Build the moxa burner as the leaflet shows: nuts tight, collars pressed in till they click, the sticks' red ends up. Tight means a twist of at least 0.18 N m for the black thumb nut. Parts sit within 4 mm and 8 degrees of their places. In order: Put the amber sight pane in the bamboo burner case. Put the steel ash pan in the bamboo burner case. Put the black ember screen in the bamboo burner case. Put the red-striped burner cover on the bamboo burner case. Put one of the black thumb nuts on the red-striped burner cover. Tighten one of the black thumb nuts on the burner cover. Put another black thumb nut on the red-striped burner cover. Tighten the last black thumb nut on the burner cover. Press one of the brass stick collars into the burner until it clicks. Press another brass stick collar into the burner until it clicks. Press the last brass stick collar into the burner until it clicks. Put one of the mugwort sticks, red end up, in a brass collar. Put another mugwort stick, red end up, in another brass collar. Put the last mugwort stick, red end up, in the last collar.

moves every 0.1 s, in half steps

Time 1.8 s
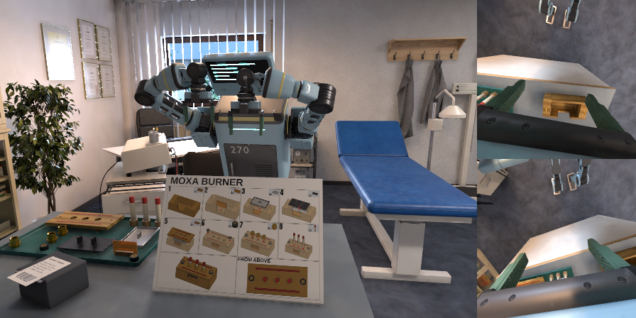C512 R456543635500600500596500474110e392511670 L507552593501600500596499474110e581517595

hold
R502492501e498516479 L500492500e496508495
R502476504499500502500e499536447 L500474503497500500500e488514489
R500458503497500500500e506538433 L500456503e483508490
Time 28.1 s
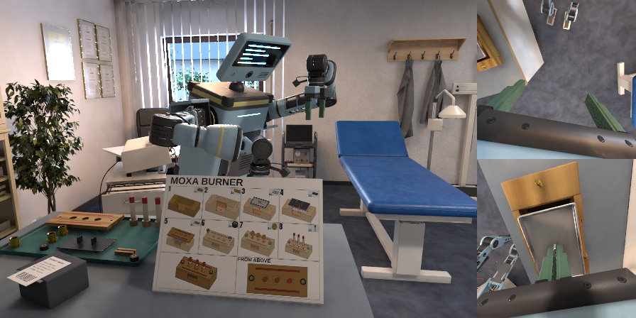C512 R517607531499600500487500401003e441537528 L578539611500600500562500578110e604517675

R498512499
R500510500
R500510500
R500510500
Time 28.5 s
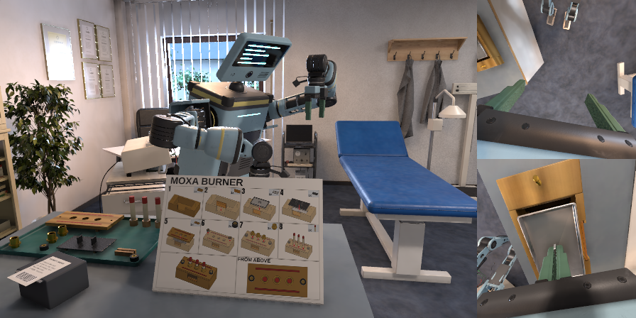C512 R516610531499600500487500401003e442538528 L578539611500600500562500578110e604517675

R500510500
R500510500
R500510500
R500510500
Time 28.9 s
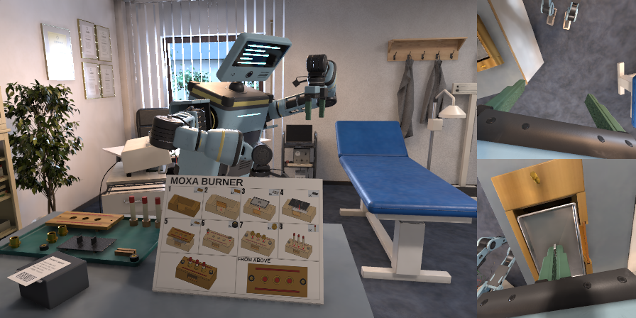C512 R516612531499600500487500401003e442539528 L578539611500600500562500578110e604517675

R500510500
R500510500
R500512500
R500512500
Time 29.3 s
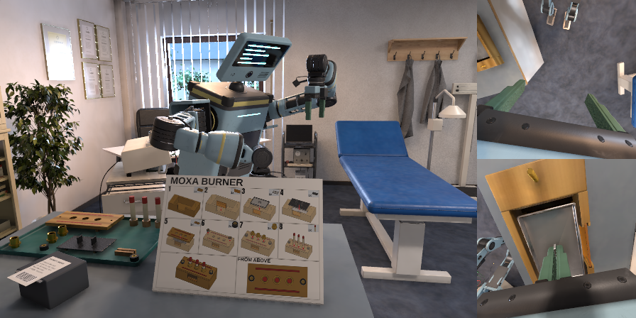C512 R517614531499600500487500401003e442540527 L578539611500600500562500578110e604517675

R500510500
R500510500
R500510500
R500510500
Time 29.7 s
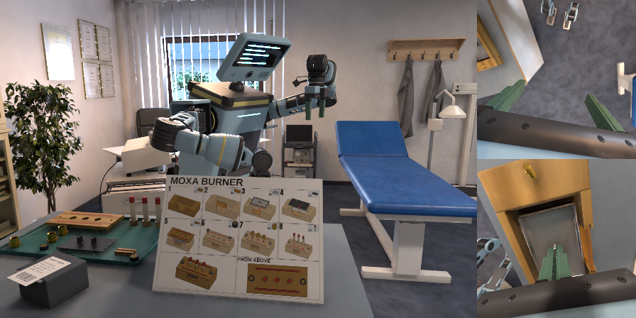C512 R517617531499600500487500401003e443541527 L578539611500600500562500578110e604517675

R500510500
R500510500
R500510500
R500510500
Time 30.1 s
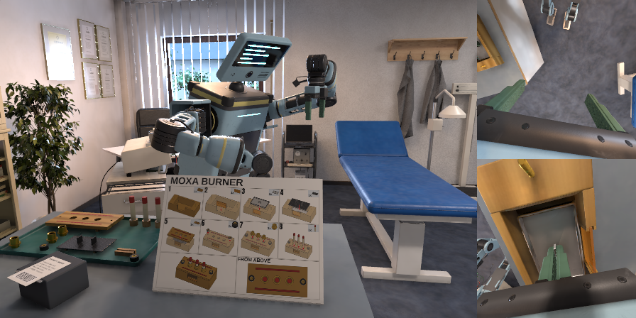C512 R517619531499600500487500401003e443542527 L578539611500600500562500578110e604517675

R500510500
R500510500
R500512500
R500512500
